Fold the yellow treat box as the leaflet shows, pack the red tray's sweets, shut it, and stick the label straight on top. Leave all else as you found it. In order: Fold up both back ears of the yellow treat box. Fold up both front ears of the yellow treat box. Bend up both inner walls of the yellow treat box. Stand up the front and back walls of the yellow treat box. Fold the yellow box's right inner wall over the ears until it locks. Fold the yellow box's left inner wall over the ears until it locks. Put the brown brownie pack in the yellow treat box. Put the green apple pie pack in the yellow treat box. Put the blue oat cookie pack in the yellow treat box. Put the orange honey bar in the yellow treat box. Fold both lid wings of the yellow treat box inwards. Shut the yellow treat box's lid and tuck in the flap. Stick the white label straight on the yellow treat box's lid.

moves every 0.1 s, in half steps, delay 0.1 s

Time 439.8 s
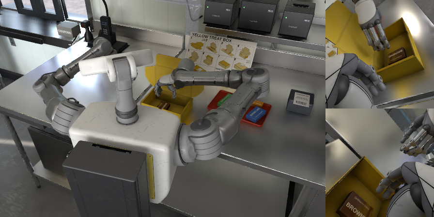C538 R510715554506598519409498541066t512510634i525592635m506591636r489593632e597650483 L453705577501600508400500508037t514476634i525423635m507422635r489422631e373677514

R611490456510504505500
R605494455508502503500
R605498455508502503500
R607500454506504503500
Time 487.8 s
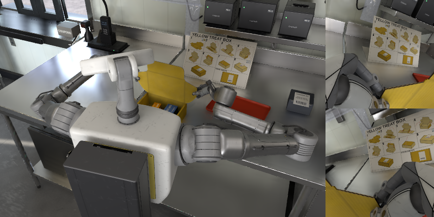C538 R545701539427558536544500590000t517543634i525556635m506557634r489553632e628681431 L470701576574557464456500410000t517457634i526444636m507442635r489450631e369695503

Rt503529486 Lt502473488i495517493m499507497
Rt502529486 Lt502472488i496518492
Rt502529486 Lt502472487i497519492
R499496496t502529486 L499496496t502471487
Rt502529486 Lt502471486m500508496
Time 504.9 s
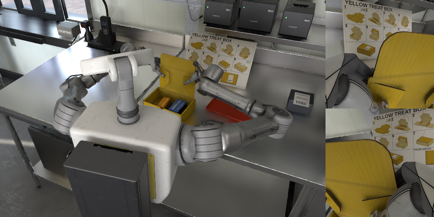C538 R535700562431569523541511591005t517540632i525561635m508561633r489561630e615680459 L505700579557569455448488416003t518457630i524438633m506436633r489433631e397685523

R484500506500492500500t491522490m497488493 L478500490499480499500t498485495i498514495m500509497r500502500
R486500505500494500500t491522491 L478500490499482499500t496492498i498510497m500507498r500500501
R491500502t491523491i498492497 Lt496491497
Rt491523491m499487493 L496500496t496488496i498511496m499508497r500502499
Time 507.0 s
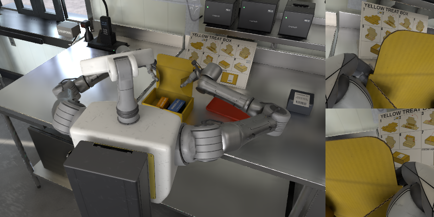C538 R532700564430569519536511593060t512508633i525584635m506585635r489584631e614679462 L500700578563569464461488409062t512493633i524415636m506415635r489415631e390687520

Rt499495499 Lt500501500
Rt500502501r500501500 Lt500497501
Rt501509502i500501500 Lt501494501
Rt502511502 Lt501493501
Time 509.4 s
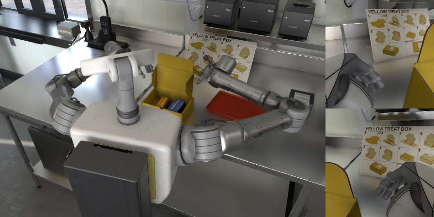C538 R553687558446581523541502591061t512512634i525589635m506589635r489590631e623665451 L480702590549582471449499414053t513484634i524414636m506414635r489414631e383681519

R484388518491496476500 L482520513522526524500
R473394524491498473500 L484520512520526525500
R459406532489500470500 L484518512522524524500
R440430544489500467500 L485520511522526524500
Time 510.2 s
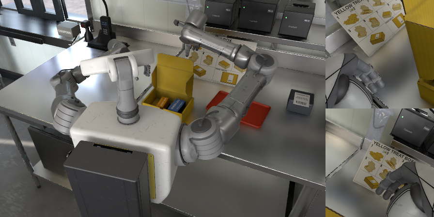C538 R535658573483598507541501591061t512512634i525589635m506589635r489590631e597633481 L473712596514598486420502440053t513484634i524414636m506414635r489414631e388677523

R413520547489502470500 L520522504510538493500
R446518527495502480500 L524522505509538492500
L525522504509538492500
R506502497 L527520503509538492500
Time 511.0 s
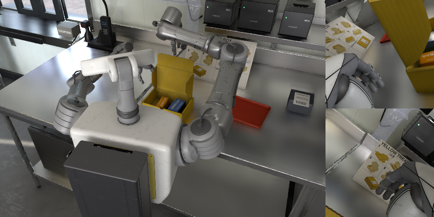C538 R522661581500600500542500591061t512512634i525589635m506589635r489590631e573628494 L481722600518598490402517490053t513484634i524414636m506414635r489414631e406680527

L543520485505538487500
L564520466501534483500
L580520451498530477500
L589516441496526474500
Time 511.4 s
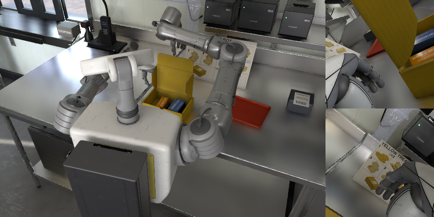C538 R522662581500600500542500591061t512512634i525589635m506589635r489590631e573628494 L492727597526596487405528516053t513484634i524414636m506414635r489414631e422679530

L584514440494522476500e578500497
L553508460495514486500e560488497
L518500481e535486500
hold
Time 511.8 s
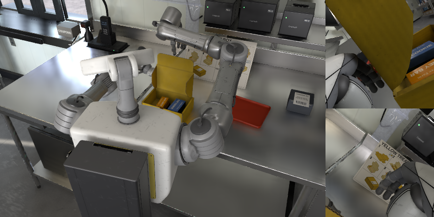C538 R522662581500600500542500591061t512512634i525589635m506589635r489590631e573628494 L506730588536591480413541527053t513484634i524414636m506414635r489414631e434681529

hold
L499496493
hold
hold
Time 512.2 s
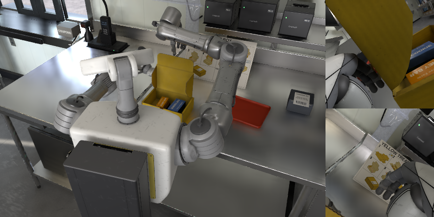C538 R522661581500600500542500591061t512512634i525589635m506589635r489590631e573628494 L506730588536591479413541527053t513484634i524414636m506414635r489414631e434681529

hold
hold
R505506506
R511514515
R509518510
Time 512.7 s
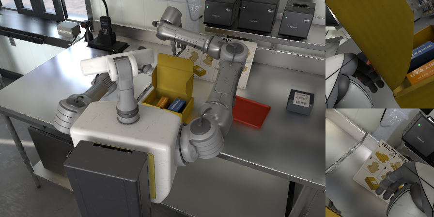C538 R522662582500600500542500591061t512512634i525589635m506589635r489590631e573628494 L506730588536591479413541527053t513484634i524414636m506414635r489414631e435681529

R503514497
R492506480
R486502464t500501500 L501496489
R480508451 L506496483
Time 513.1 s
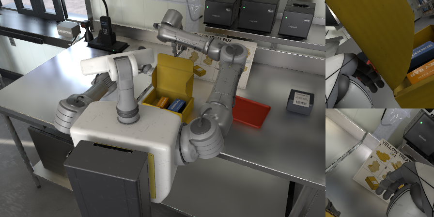C538 R523665582500600500542500591061t512512634i525589635m506589635r489590631e573630494 L506730588536591479413541527053t513484634i524414636m506414635r489414631e435680529

R474514442e514504495 L515498475
R471526435e514506495 L520500471
R469540431 L520500471499500501500
R473556435 L521500473
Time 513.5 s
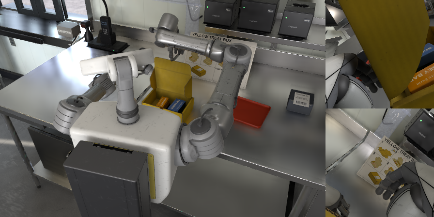C538 R517666571500600501542500591061t512512634i525589635m506589635r489590631e577630493 L509730584536591480413541527053t513484634i524414636m506414635r489414631e431684528

R477568445 L522502474
R485576457t501509501 L522502477499502499500
R489574467t502511501 L521502478
R495560480t502511501 L514498482
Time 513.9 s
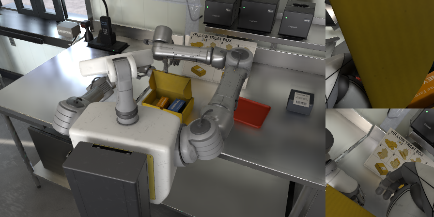C538 R512677560500600499542501591067t511506634i525589635m506589635r489590631e579635493 L513730579535591479413540527053t513484634i524414636m506414635r489414631e429688527

R499544493
R501524499t501506500 L499494493500500500500
L500496494
hold
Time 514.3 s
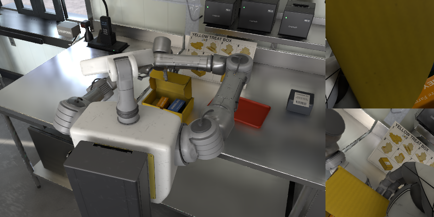C538 R511686558500600500542500591060t512514634i525589635m506589635r489590631e580641493 L515730578536591478413541527053t513484634i524414636m506414635r489414631e428689526

R501502499
R500504497 Lt500501500
R498514491t500502499
R492524483
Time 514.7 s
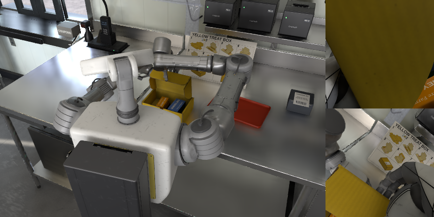C538 R511686558500600500542500591059t513514634i525590635m506590635r489590631e580641493 L515730578536591477413541527053t513484634i524414636m506414635r489414631e428689526

R487534468506502497500e501514501 L499498496
R482540460512502495500t500502500m501500501e500520503
R481546458517500492500t500502500i500499500 L499498496
R482552460520500490500t500502500
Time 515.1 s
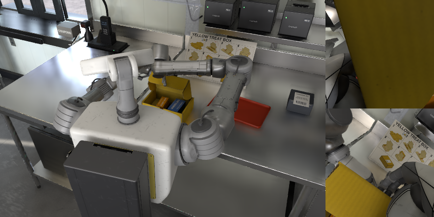C538 R509692553502600504543496590061t513513634i525590635m506590635r489590631e580643493 L515730577536591478413541527054t513485634i524414636m506414635r489414631e428689526

R487554468522500488500t500502500m500498500
R490554477525500488500 L500500497t500499500
R495550486526500487500
R498548491525500488500t501505500i500498500e481530509 Le508496500
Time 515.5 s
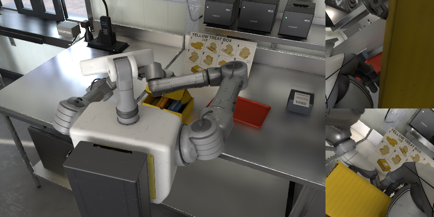C538 R506701548509598520542478588063t512510634i525590635m507590635r489590631e578650495 L514730577536591478413541527054t513484634i524414636m506414635r489414631e428690526

R499544493519500491500
R500540494513500494500t501506500
R499538493t501506501
R500536494
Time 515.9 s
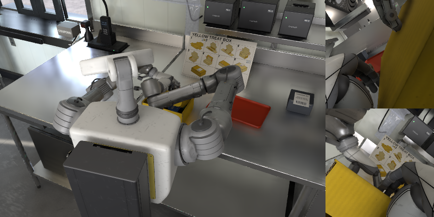C538 R506709547516593533540463584062t512510634i525589635m507589635r489590631e574656496 L514730577535591478413541527053t513484634i524414636m506414635r489414631e428689526

R499536496494500503500t501507501i500500501
R500532494493500504500t501504500i500499501r500499500
R502522496493500504500t500508499i500497500m500498500r500496500
Rt500508499m500497500r500494500
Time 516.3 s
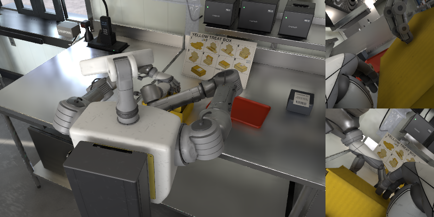C538 R505715546515593533540464584064t512509635i525588636m507590635r489590631e573660496 L514730577535591478413541527053t513484634i524414636m506414635r489414631e428689526

hold
Rt501510500
R503504500496500501500t501509500
R506502500483498508500t501509500e514488495
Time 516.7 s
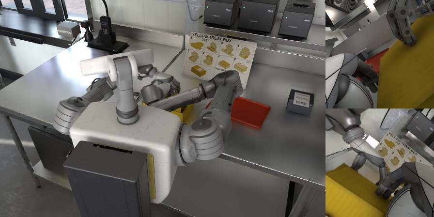C538 R505716546515594532540465585064t512508634i525587635m507590635r489585631e574661496 L514730577535591478413541528053t513484634i524414636m506414635r489414631e428689526

R510500502470498514500t501509500
R510502502462498518500t500508499i500498500r500499500
R507508499461498517500t500508499i500497500
R504510499465500515500t500509499i500496500m499497500r500499500 Li501500500
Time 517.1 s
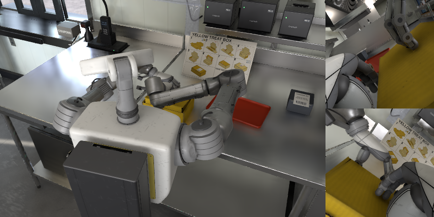C538 R506716545506599514541485590061t512511634i525586635m507589635r489584631e578658495 L514730577535591478413541527053t513484634i524414636m506414635r489414631e428689526

R503510500470500514500t500509500m499496500r500499500
R501512499475500512500t500507500i499497500
R501510499481500509500t500502500i500502500m500501500r500503500
R503508497487500506500t499494500i500506500m500503500r500507500
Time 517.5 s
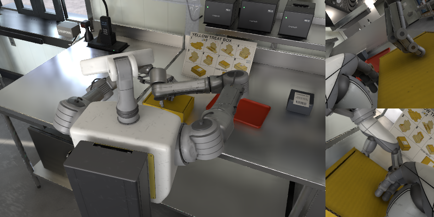C538 R506719545498600495541505591051t513518634i525584635m506586635r489583631e580659494 L515730577535591478413541527053t513484634i525414636m506414635r489414631e428689526

R503508497m500504500
Ri500506501
R501510499i500507501m500504501
R501500499500500500500i500508501 Li500501500
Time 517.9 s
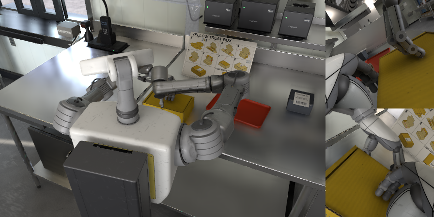C538 R506718545496600492541509591058t512512634i525586635m506588634r489590631e581659493 L514730577535591478413541527053t513484634i525414636m506414635r489414631e428689526

hold
Ri500508500m501503501 Lt500501500
hold
hold
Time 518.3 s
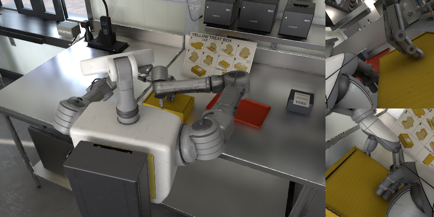C538 R506718545496600493541508591062t512512634i525590636m506590635r489590631e581659493 L515730577535591478413541527053t513484634i525414636m506414635r489414631e428689526

R501506499497500500500 Li500500499
R500510497494502500500 L500498497
R500512497i500503500m500502501
Ri500502500 Lt500499500
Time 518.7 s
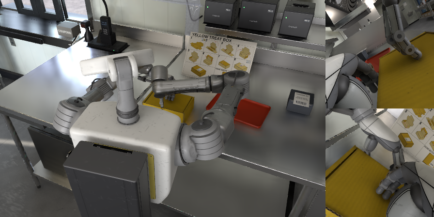C538 R506718545496600492542509590063t512512634i525592635m507590635r489590631e581659493 L515730577535591478413541527054t513485634i525415635m506414635r489414631e428689526

Rm500501501
Ri501501501 Li500500501
R502508496499498501500t500502500i500499500m500499500r500498500 L499492501t500498500i500501501m500502500r500502500
R508490490510496496500t501505500i500495500m500495500r500495500 L493462520504494507500t501495500i500505501m500506500r500505500
R514470482523496490500t501509500i500491500m500492500r500492500 L484428539506486516500t501492500i500508500m500509500r500509500
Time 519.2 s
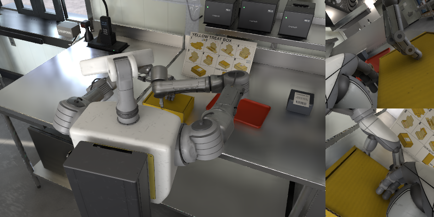C538 R506718545496600493541508591062t512512634i525591636m507590635r489589631e581659493 L514730577535591478413541527053t513484634i525415635m506415635r489414631e428689526

R522454474533494486500t502511500i500489500m500489500r500490500 L470406530510484523500t502490500i500505500m500505500r500507500
R530454465535494485500t502510500i500488500m500489500r500489500 L453406508513486529500t501496500i500506500m500505500r500505500
R539464459535494485500t500501500i500499500m500499500r500495500e531486483 L433426488515486532500t500497500i500505500m500504500r500504500
R542472460535494485500t501511498i500494499m500497499r500496500e532492482 L417446480515486532500t500497499i500503499m500502499
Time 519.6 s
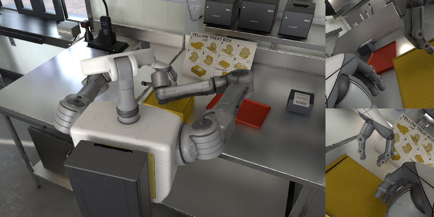C538 R511711542505599513537487592039t514523634i525579635m507578635r489578632e585656491 L508714584523596486406526521036t514475634i525422636m506422635r489422631e421680529

R544482460535494485500t500499500i500498500m500497500e535496479 L405466476516486529500t501484496i499509497m500505498e404470493
R543488461532494487500t500502500i500495500 L408480476513486526500t500499500i500501500m500501500
R527490473520496492500t500504500i500497500m500498500 L439486483508490517500t500498500i500502500m500501500
Rt501518496i499491498m500496498 Lt500492498i500506499m500503499
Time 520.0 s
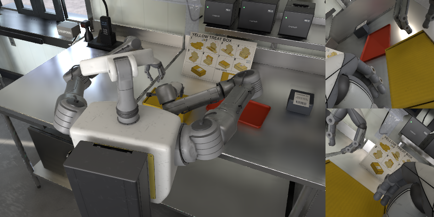C538 R519706535513592536531461587032t515526634i525575635m507575635r489575632e592655487 L489706580503600499401503512020t516466632i524430634m506427634r489425631e401673528

R503500497501500499500t500500501i500499500m500499500 Lt499503501i501498501m500499501
Ri500502501m500501501 Lm500499501
Rm500502501
L499498496i500498500
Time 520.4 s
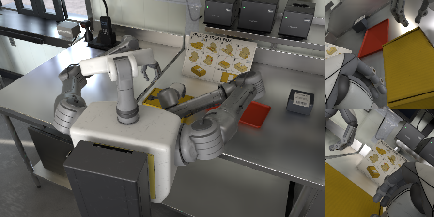C538 R521706534514591540530458586025t515531634i524572635m507573635r489574632e593655486 L487706580500600500401500510025t515469633i525428635m506427635r489425631e399672527

Rt500499500
Lt500501500
R499498499 L500498497
hold
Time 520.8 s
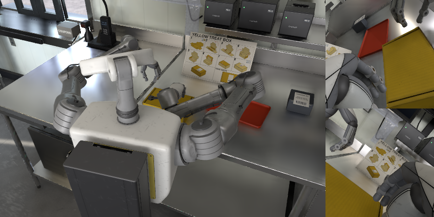C538 R521706533514591540530458586030t515528634i525574636m507574635r489574632e593655487 L486706579500600500401500511029t515472634i525426635m506427635r489425631e398672527

hold
hold
R499498496e506530495
Re509580486
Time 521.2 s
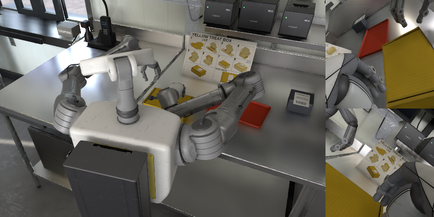C538 R520706534514591540530458586030t515528634i525574636m507574635r489574632e593655487 L486706579500600500401500511030t515472634i525426635m506427635r489425631e398672527

Re508624476
Re499642469
Re486644464
Re475640461
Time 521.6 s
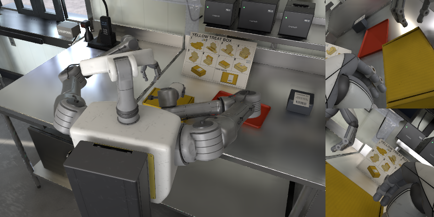C538 R520706533514591539530459586030t515528634i525574636m507574635r489574632e593676483 L486706579500600500401500511030t515472634i525426635m506427635r489425631e398672527

Re461636457
Re448630455
Re439622453
Re427616450
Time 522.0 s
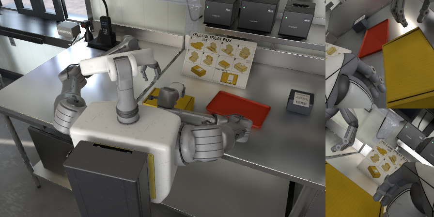C538 R520706533513591539530459586030t515528634i525574636m507574635r489574632e586703475 L486706579500600500401500511030t515472634i525426635m506427635r489425631e398672527

Re416608449
Re405600446 L500498497
Re396588446
Re387578444
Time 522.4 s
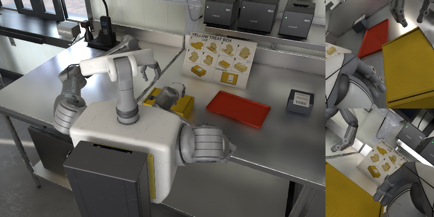C538 R520706533513591539530459586030t515528634i525574636m507574635r489574632e569725465 L486706579500600500401500511030t515472634i525426635m506427635r489425631e398672527

Re378568443
Re368554444
R503500497e397534455
Re446514476
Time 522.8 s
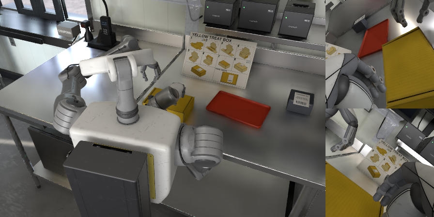C538 R520706533513591539530459586030t515528634i525574636m507574635r489574632e544739454 L486706579500600500401500511030t515472634i525426635m506427635r489425631e398672527

hold
hold
hold
R548500502496494501500t500502500i500497500m500499500r500498500e563494510
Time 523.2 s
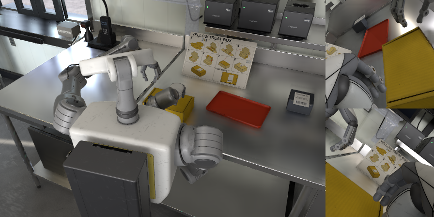C538 R521706533514591540530458586030t515528634i525574636m507574635r489574632e537741451 L486706579500600500401500511030t515472634i525426635m506427635r489425631e399672527

R596502507491488505500t501505500i500495500m500495500r500495500e623486510
R627502509490486507500e656478499
R627502506491486505500t500502500i500498500m499500500e634480481
R622502500496488504500t501507499i500495499m500499500e603486468
